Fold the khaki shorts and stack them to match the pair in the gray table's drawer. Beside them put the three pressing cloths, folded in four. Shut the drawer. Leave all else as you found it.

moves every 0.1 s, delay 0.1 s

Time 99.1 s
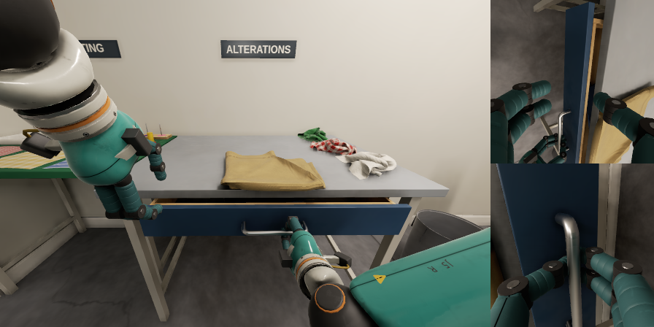C523 R528582330500536593500593464000t500495643i512503644m488503644e591521273 L462538310500585552499448585045t500532646i512469646m488470647e393459282 E500523

B492500500
B493500500
B494500500
B495500500
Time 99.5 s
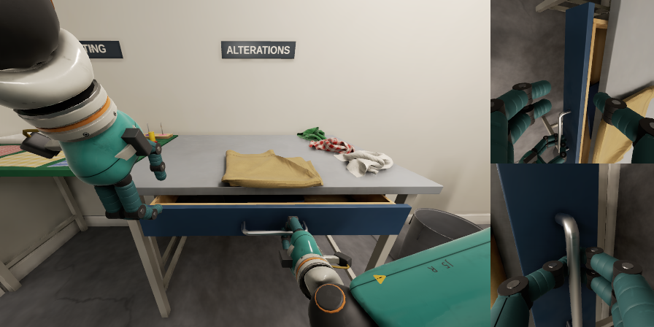C523 R528582330500536593500593464000t500495643i512503644m488503644e591521273 L462538310500585552499448585045t500532646i512469646m488470647e393459282 E500523

hold
B498500500
B494500500
B481500499
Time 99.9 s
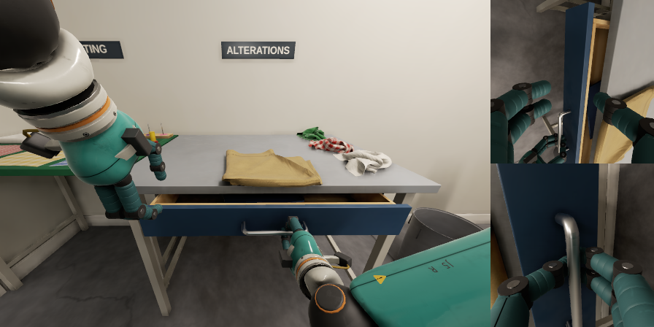C523 R528582330500536593500593464000t500495643i512503644m488503644e591521272 L462539310500586552499448586045t500532646i512469646m488470647e393459282 E500523

B465501499
B453501500
B448500500
B450500500
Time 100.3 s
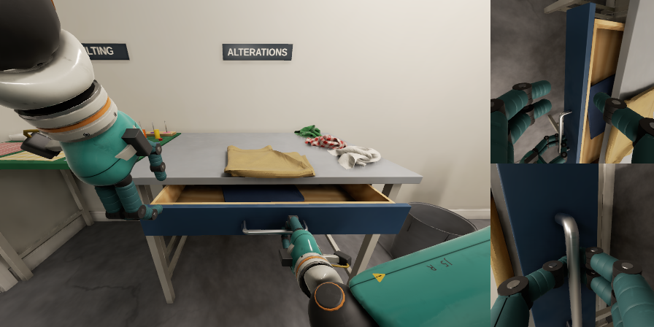C523 R528582330500536593500593464000t500495643i512503644m488503644e591521273 L462538310500585552499448585045t500532646i512469646m488470647e393459283 E500523

B460500500
B474500500
Rt500520488m500486493
hold
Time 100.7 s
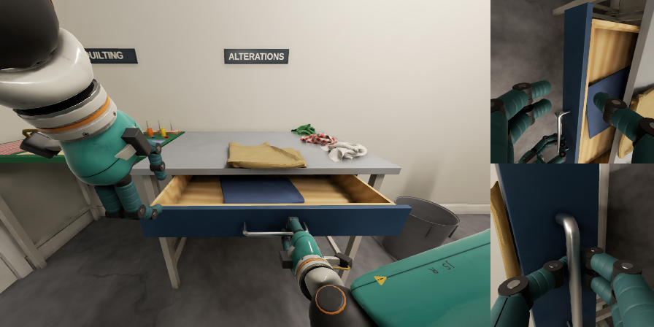C523 R528582330500536593500593464000t500496643i512503644m488503644e591521274 L462538310500585552499448585045t500532646i512469646m488470647e393459283 E500523

hold
Rt500519488
Rt500519488
hold
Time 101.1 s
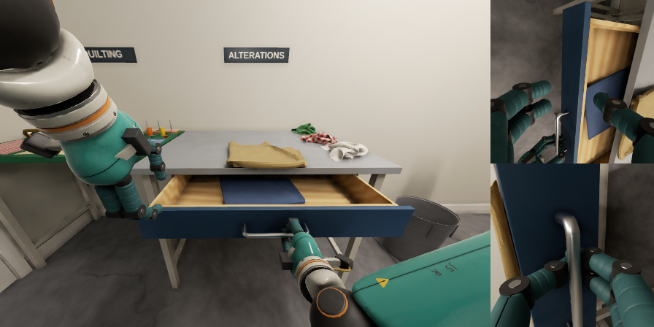C523 R528583329500536593500593464000t500497642i512501643m488501643e591521273 L462538310500585552499448585045t500532646i512469646m488470647e393459283 E500523

Rm500487493
hold
hold
R500500491
R500500482
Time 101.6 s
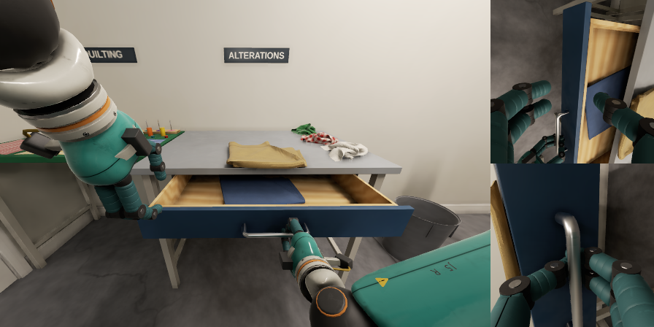C523 R528582328500536593500593464000t500497643i512502644m488502644e591521273 L462538310500585552499448585045t500532646i512469646m488470647e393459282 E500523

R500501474
R500501470t500520488
R500501469
R500501470i500486493
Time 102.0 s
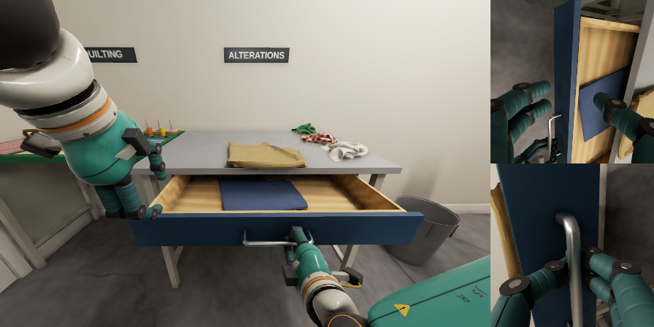C523 R528582320500536593500593464000t500497643i512502644m488502644e593523270 L462538310500585552499448585045t500532646i512469646m488470647e393459282 E500523

R500501471m500486493
R500501471t500520487i500485492
R500501471
R499501470t500521487e499507492
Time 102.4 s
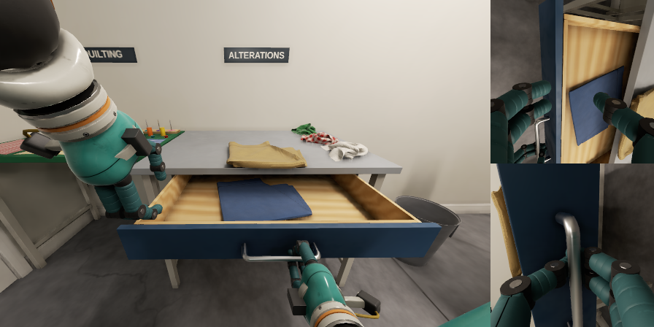C523 R528582310500536593500593464000t500497643i512501644m488501644e594526266 L462538310500585552499448585045t500532646i512469646m488470647e393459282 E500523

R499501470
R500501471i500485492m500486492
R500501471
R499501472
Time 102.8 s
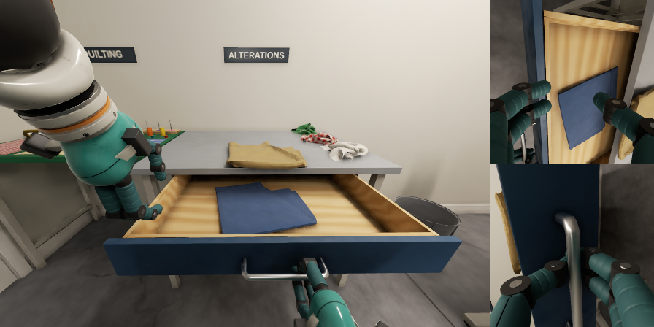C523 R529582301500536593500593464000t500497643i512501644m488501644e594528263 L462539310500585552499448585045t500532646i512469646m488470647e393459282 E500523

R499501479m500485492
hold
hold
Ri500485491
R500501492
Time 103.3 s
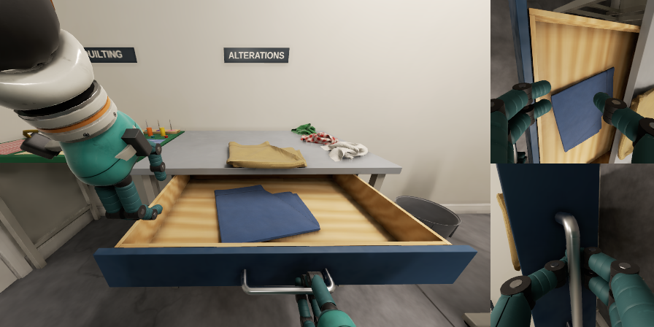C523 R529582298500536593500593464000t500497643i512501644m488501644e594530261 L462539310500585552499448585045t500532646i512469646m488470647e393459282 E500523

R500501486
R499501479t500522486
R499501481
hold
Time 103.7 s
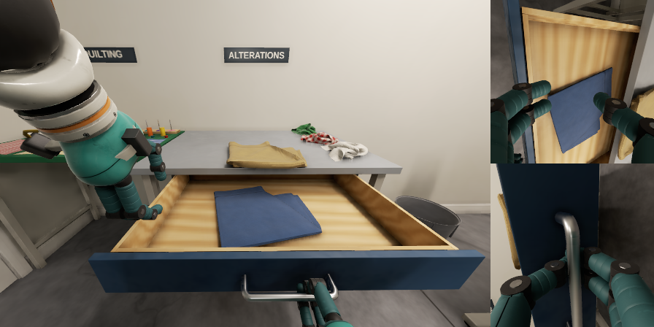C523 R529582294500536593500593464000t500497643i512501644m488501644e594531260 L462539310500585552499448585045t500532646i512469646m488470647e393459282 E500523

hold
hold
R499501485e501506490
R499501479e503510482
R499501481e503509485
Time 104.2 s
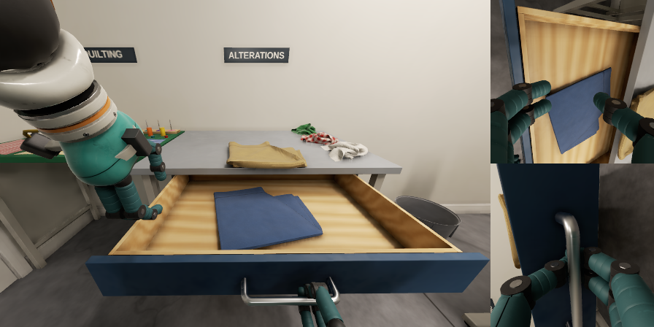C523 R529582292500536593500593464000t500497643i512501644m488501644e595533256 L462539310500585552499448585045t500532646i512469646m488470647e393459282 E500523

hold
hold
hold
R500501485e502506487
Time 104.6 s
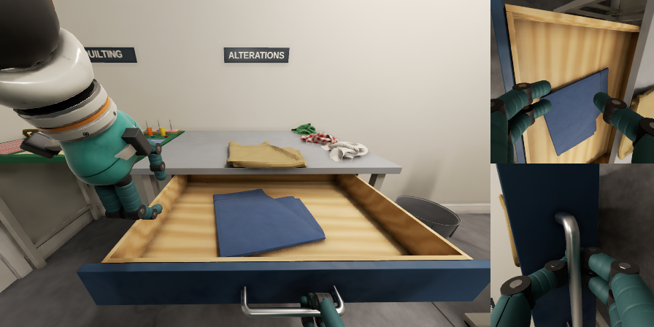C523 R529582290500536593500593464000t500497643i512501644m488501644e595533255 L462538310500585552499448585045t500532646i512469646m488470647e393459282 E500523

R500501479e504510478
R499501481e503508482
hold
hold
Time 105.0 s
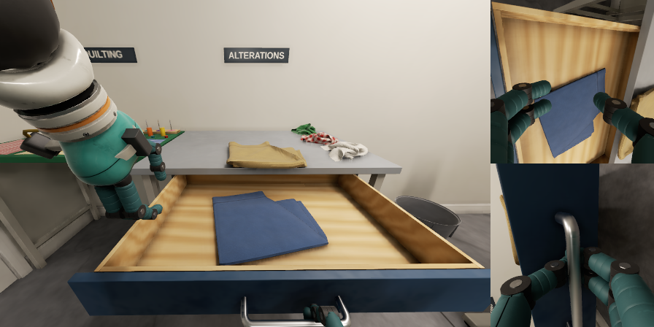C523 R529582286500536593500593464000t500497643i512501644m488501644e596536250 L462538310500585552499448585045t500532646i512469646m488470647e393459282 E500523

hold
R500501486e502506486
R500501479e504509477
R499501480e502507482
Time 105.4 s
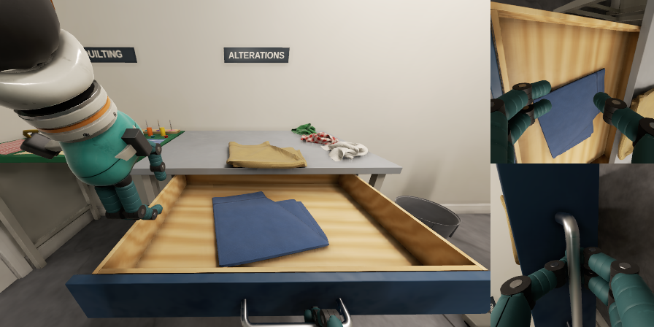C523 R529582283500536593500593464000t500497643i512501644m488501644e597537246 L462539310500585552499448585045t500532646i512469646m488470647e393459282 E500523

hold
hold
hold
R500502484e502506485
R500502477e503508475
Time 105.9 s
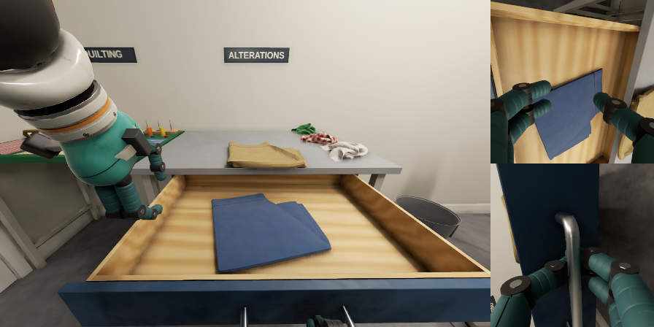C523 R529582282500536593500593464000t500497644i512501644m488501644e598538243 L462539310500585552499448585045t500532646i512469646m488470647e393459282 E500523

R499502477i500484491e502507479
R499501478
hold
hold
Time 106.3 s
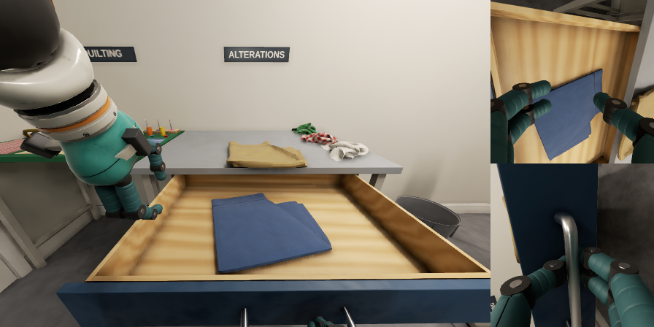C523 R529582281500535594500594465000t500495645i512501645m488501645e599539240 L462539310500586552499448586045t500532646i512469646m488470647e393459282 E500523

R499501485
R500501491
R500501496
R500500500t500518489i500488493m500489493
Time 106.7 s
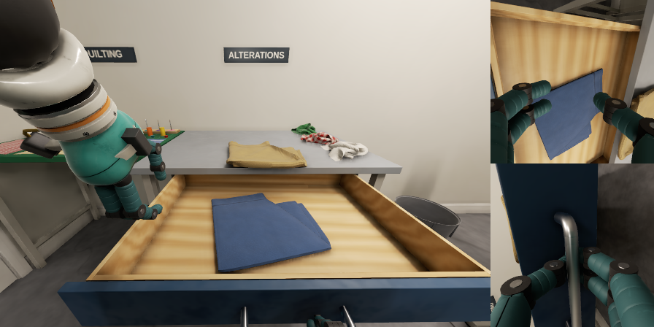C523 R529582282500536593500593464000t500496644i512501645m488501644e599538241 L462538310500585552499448585045t500532646i512469646m488470647e393459282 E500523

R501500500t500506497i500496498m500496498
R501500500t500498501i500501501m500501501
R500500499t500489501i500511501m500511501
Rt500481501i500515501m500515501
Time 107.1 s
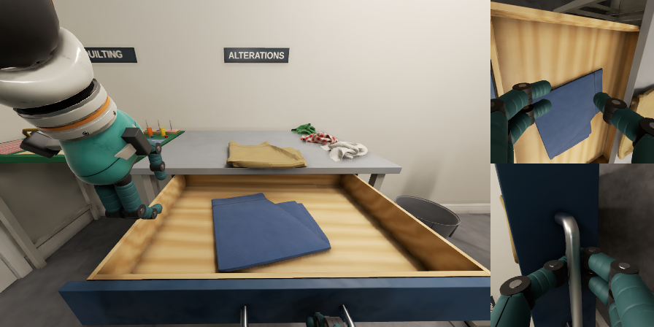C523 R529582283500537593500593463000t500494644i512503645m488503645e599538241 L462538310500585552499448585045t500532646i512469646m488470647e393459283 E500523

R500500498t500479501i500521501m500522501
Rt500485501i500518501m500518501
hold
R500500499t500496500i500507500
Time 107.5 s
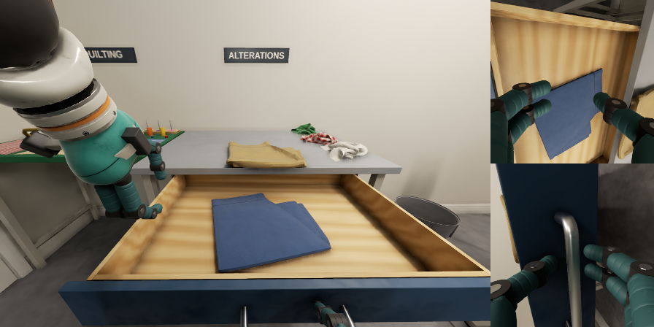C523 R529582282499537593500593463033t500474645i512524646m488524646e599538241 L462538310500585552499448585045t500532646i512469646m488470647e393459283 E500523

R501500498i500503500m500503500
R501499496501500500500t500497500
R502497492t500499500
R503496488502500500500
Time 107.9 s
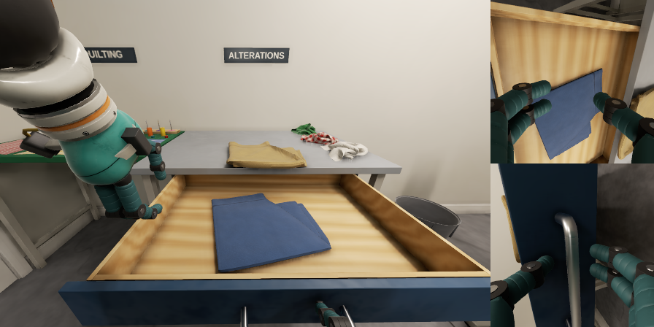C523 R529581280499536593500593464039t500471645i512527646m488527646e599539240 L462538310500585552499448585045t500532646i512469646m488470647e393459283 E500523

R504495485502500500500t500501500
R504494485502500500500e504501487
R505493486502500500500e507501482
R507492488503500500500e509499484
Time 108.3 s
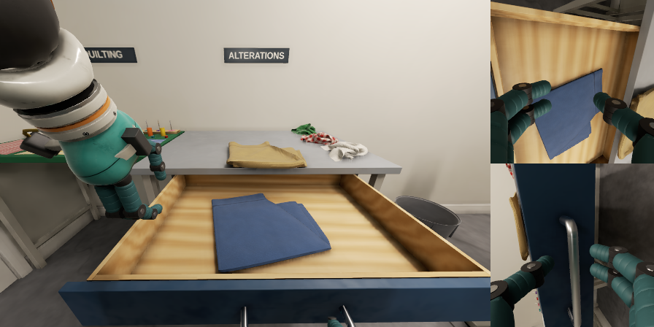C523 R531579274499533594500594467038t500472645i512527646m488527646e602539234 L462538310500585552499448585045t500532646i512469646m488470647e393459282 E500523

R512487494503500500500
R517481501503500500500e519489494
R520477505503500500500e524486490
R521476507504500500500
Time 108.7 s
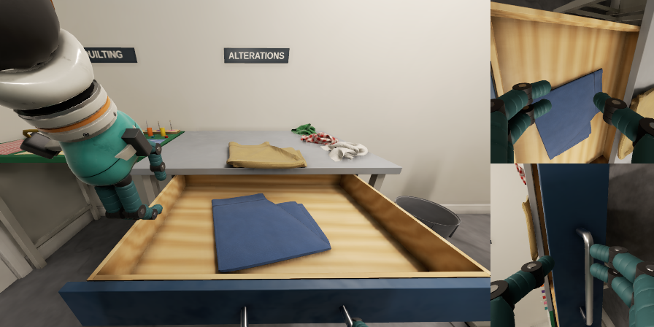C523 R538571273499529596500596471038t500472645i512527646m488527646e609535230 L462538310500585552499448585045t500532646i512469646m488470647e393459282 E500523

R522476507504500500500
R522475508504500500500
R521476510
R518478513502500500500t500495500i500505500m500504500 L501500502t500504500i500496500m500496500
